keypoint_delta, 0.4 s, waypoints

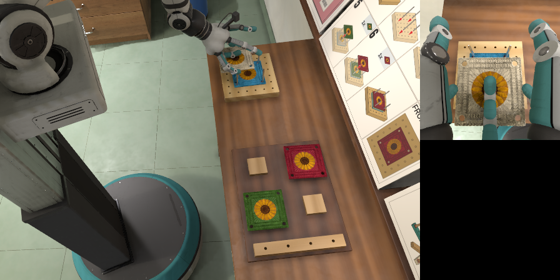R 44 823 845, 69 73 7, -53 56 -64, 93, tips 0 -94 146, 86 -28 147, 38 51 146, 3 -4 135, -62 -20 146. Camera 1755, -5 85 53, 100 6 0

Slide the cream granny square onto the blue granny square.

R542504503488513491501494510t500500500i499500500m487489499r500500500l515509499
